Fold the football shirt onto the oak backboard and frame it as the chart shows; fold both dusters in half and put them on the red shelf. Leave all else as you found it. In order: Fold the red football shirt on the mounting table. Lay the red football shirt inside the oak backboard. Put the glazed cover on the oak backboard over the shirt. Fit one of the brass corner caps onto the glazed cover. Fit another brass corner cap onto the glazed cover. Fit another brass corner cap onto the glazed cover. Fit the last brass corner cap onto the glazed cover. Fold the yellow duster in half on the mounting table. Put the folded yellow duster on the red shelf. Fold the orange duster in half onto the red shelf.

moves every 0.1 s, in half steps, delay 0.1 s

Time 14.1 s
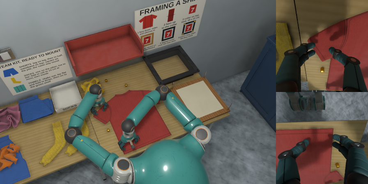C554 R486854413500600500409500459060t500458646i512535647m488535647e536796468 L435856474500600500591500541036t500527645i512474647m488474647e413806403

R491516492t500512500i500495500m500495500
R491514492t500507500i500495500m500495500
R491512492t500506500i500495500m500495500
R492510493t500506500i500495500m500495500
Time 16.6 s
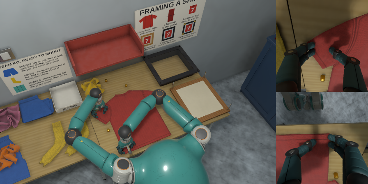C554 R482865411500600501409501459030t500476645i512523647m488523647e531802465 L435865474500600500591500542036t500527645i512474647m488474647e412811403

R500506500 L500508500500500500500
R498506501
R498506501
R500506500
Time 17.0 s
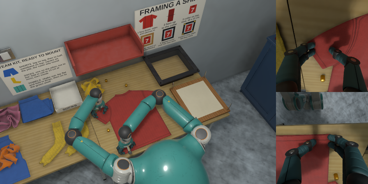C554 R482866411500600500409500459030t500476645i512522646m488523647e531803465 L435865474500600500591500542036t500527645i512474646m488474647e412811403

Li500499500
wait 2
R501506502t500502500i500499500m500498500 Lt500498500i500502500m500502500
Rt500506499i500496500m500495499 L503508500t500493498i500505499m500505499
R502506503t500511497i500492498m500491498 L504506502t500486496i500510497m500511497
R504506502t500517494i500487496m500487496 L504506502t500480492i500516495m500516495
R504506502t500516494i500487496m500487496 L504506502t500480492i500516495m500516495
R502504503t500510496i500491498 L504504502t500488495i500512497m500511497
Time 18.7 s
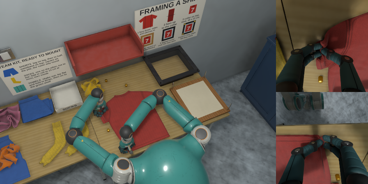C554 R484867411500600500409500459000t500493642i512509644m488509644e532803467 L437866475500600500591500542000t500506640i512492643m488492643e413811404

Rt500509496i500491497m500491497 L504508502t500489495i500510497m500510497
R505506504t500510495i500490497m500490496 L505508504
R507506502t500515492i500486494m500486494 L505506504t500487493i500512495m500512495
Rt500516491i500486494 L506508501t500485492i500513494m500513494
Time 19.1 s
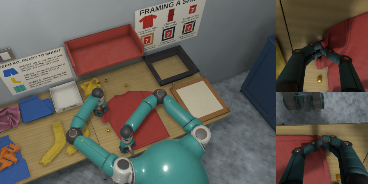C554 R485867412500600500409500459000t500494642i512508644m488508645e533803467 L437866475500600500591500542000t500505641i512493644m488494644e413811405

R504506502i500486494m500486493 L504508502
Rt500516491 L503506500
Li500514494
hold
hold
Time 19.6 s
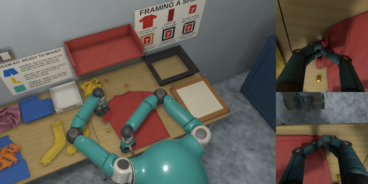C554 R485867412500600500409500459000t500495642i512507644m488507645e533803467 L438866475500600500591500542000t500505641i512493644m488494644e414811405

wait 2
R501502502498500501500 L501498502498500501500
R502496503500500503500 L503486500
R504490502498500504500m500485493 L504476502498500504500t500485492m500513494
R503484500498500504500i500485493 L505468504498502507500
R503482500496500505500 L509466506496502505500
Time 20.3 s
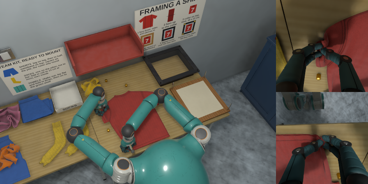C554 R485866412499600500409499459000t500495642i512507644m488507645e534803469 L439864475499600499591501542000t500505641i512493644m488494644e414810406

R504482502498500507500 L512462506498500504500m500514494
R508482504498500507500 L519460508496500505500
R510480503496500505500 L526456511498500507500t500484491
R514482505496500505500 L532458513498500507500i500515493
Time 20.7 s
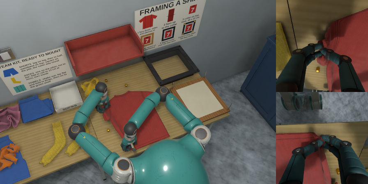C554 R486862413494600498409493459000t500495642i512507644m488507645e537802471 L441855477495600497591506541000t500505642i512493644m488494644e418806410

R515486506496500508500 L538462517496500505500e532468529
R516488508496500508500 L539470518496500505500e534462529
R516490508498500507500 L539476518498500507500m500514493
R513492508498500507500 L539482518e536476528
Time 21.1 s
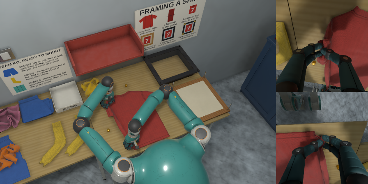C554 R489858414488599495410487459000t500495642i512507645m488507645e543800474 L449846480490599495591511541000t500505642i512494645m488495644e424799416

R513494508496500505500 L536486518498500504500e536472525
R515496506496500505500 L534490515498500504500e533476520
R512496506498500504500 L531492514499500506500e531488522
R511498504498500504500 L527494512
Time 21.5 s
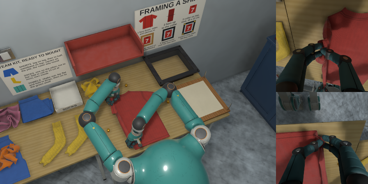C554 R493857415483598493410482459000t500495642i512507645m488507645e548801478 L457843484487599493590515541000t500505642i512494645m488495644e432794421

R509500506 L523496510500500503500
hold
hold
Rt500517491
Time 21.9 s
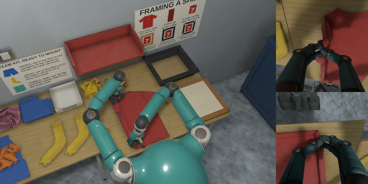C554 R494856416482598492411480460000t500495642i512507645m488507645e550802479 L462842486484598493590517541000t500505642i512494645m488495644e437793424

hold
hold
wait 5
R504500502498500504500 L511502504498500501500
R507500502 L522502509498500504500e525490514
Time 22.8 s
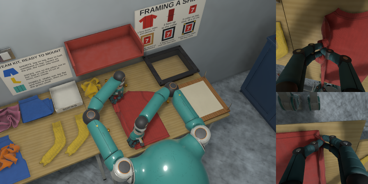C554 R494856416482598492411480460000t500495642i512507645m488507645e550802479 L462842486484598493590517541000t500505642i512494645m488495644e436793424

R510502503496500505500 L528504511496502505500e534482515
R510502503496500508500 L528506514496500505500
R511504504496500508500 L532510516498500507500
R512504506496500508500 L536512515497500510500
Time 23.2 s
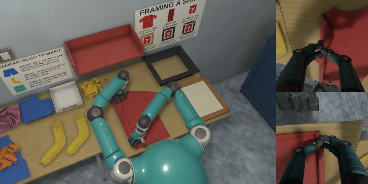C554 R496857417477597490412475460000t500495642i512507645m488507645e554804481 L467843488481598491589521540000t500505642i512494645m488495644e443791428

R514506505496500508500 L539520515497500510500
R514508505496500508500 L540526517496500508500
R512510506496500508500 L536536515494500509500
R510512507496500508500 L532542513496500511500
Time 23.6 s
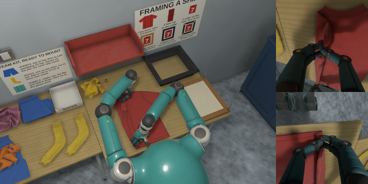C554 R499858418471595487414469461000t500495642i512507645m488507645e560807484 L475847491475596488587528540000t500505642i512494645m488495644e454794433

R509512506496500508500e529510508 L528542511497502510500
R508512504498500507500i500484493 L522538509498502507500
R507510502498500507500 L515534506498500507500
R506510501496500505500m500484492 L511532504
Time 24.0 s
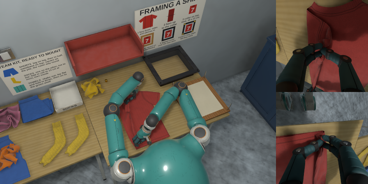C554 R500860419466593485415463462000t500495642i512507645m488507645e566809486 L480855494468594486586535538000t500505642i512494645m488495644e464799437

R505510504498500504500t500517490 L508526504498500504500
R502508503 L505522504
R501504502498500501500 L503514500
L500504500
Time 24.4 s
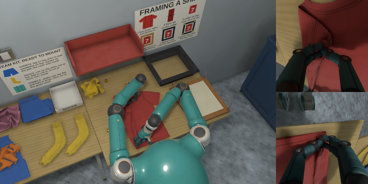C554 R502863419463591483417459462000t500495642i512507645m488507645e570812487 L483862495465592484584539538000t500505642i512494645m488495644e469803439

hold
hold
hold
R500500500502500499500
Rt500511494i500490495m500489495 L501500502t500490495i500509496m500508496
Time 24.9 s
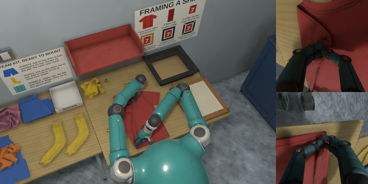C554 R502863419463591483417459462000t500495642i512507645m488507645e570812487 L483862495465592484584538538000t500505642i512494645m488495644e468803439

R502502499503500498500t500499500i500500499m500499499 L503500500500500497500t500502501i500499500m500498500
R503502500502500496500t500490503i500507501m500507501 L503498500502500496500t500510503i500492502m500491502
R501500502502500496500t500484503i500513501m500513501 L501498502t500518503i500485502m500484502
R501500502502500496500t500488503i500510502m500509502 L501498502500498497500t500512503i500491502m500490502
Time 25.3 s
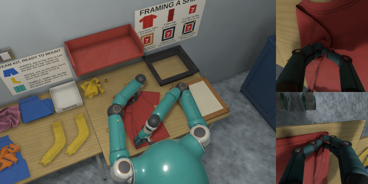C554 R502863419465592484416461462003t500490644i512510646m488510645e569812486 L483862495467593485585537538003t500510644i512490646m488490645e468803438

R500500500502500496500t500490501i500509501m500509501 L503498500502500496500t500512501i500490500m500489500
R500500500t500496500 Lt500506500i500494500m500494500
Ri500503500 Lt500504500
Li500498500
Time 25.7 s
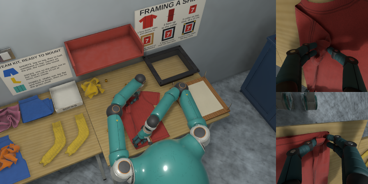C554 R502863420467593485415464461025t500478645i512520647m488520647e567811486 L484862495468594486586535538029t500524645i512478646m488478646e467802438

hold
hold
R500500500502500493500 L500502500502498493500
R500502500506500485500 L502504499504498489500
R500502500510500483500 L502504499506500485500
